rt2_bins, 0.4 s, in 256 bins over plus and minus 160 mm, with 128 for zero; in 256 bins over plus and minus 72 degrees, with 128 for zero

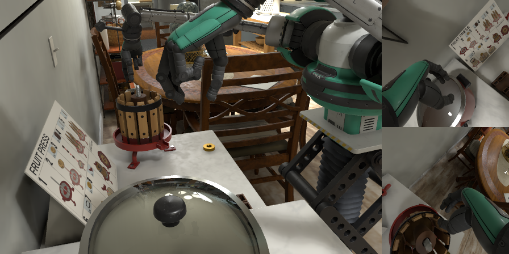R 609 -379 272, -1 28 -96, 11 -95 -28, 20, tips 15 29 124, 24 64 125, 6 64 125, -10 40 66, -22 39 60. L 537 312 428, -1 -1 -100, -96 27 0, 33, tips 15 -23 124, 23 -71 126, 6 -71 125, -10 -40 66, -22 -39 59. Base. Camera 649 781 591, -20 -89 -42, -97 23 -3

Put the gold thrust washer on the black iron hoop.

0 104 132 128 126 127 131 120 128 115 128 128 142 128 128 142 128 128 128 128 128 128 128 128 128 128 128 128 128 166 128 128 128 128 128 128 128 128 128 128 128 128 128 128 128 128 128 128
